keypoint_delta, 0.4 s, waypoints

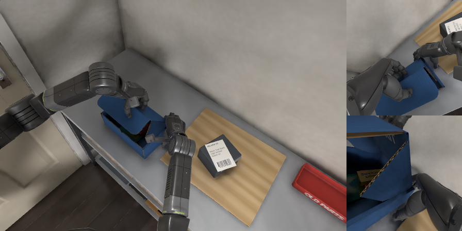R 1 800 489, -25 93 26, 9 -25 96, 91, tips 15 -6 125, 20 101 125, 4 99 125, -13 100 121, -28 99 105. L -105 653 483, -8 99 -9, -65 -12 -75, 42, tips 15 -18 124, 21 -76 125, 4 -75 125, -12 -75 121, -28 -77 110. Base. Camera 856, 3 81 58, 100 -4 0

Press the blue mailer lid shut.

R499501500501499503499502495t500500500i502497501m500500500r500500500l500500500 L487506485525510530519493524t501498500i500500500m500500500l500500500 B500500500
